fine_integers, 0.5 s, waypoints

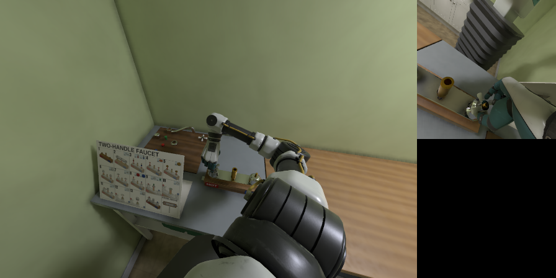R 306 -393 128, 0 0 -100, -44 90 0, 20, tips 15 22 124, 15 72 125, 6 43 73, -10 41 64, -22 40 58. Base. Head -48 42. Camera 47 -68 689, 50 -55 -67, -74 -67 0
30640,-39276,12792,-7054,30612,-39,1990,1499,2237,12416,1536,7154,12538,594,4299,7328,-982,4092,6390,-2192,3996,5781,0,0,0,-8372,7331

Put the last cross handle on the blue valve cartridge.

31122,-39745,15182,-6479,30743,-16,2222,1498,2040,12416,1522,7195,12535,575,4318,7375,-980,3983,6571,-2125,3983,5869,-14,4,0,-8346,7330
